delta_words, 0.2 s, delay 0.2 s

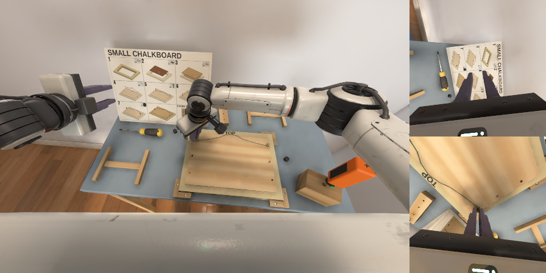R -43 514 333, -13 98 16, -76 0 -64, 8. L -295 319 362, 1 52 85, 1 -85 52, 30. Base. Head 0 57. Camera 569, 0 84 55, 100 0 0

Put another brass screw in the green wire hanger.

R up 12 tipaway 0 close 8 L up 1 B500500500
